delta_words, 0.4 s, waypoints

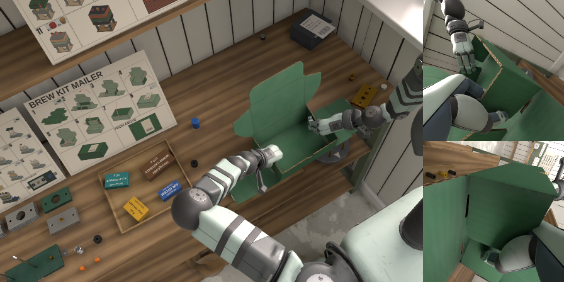R 208 1137 724, -46 55 69, -84 -1 -54, 0, tips 12 34 103, 18 45 105, 4 46 105, -11 44 103. L 54 1140 583, -4 97 24, -84 10 -53, 0, tips 12 -31 104, 16 -42 105, 4 -44 105, -11 -38 103. Base. Camera 2030, -11 85 51, 99 13 0

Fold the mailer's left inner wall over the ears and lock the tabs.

R right 1 down 5 away 1 tipaway 1t499513494i499489495m500498499r500498499 L right 4 near 9 tipaway 0t501494499i500504499m500502499r500500500 B501501500
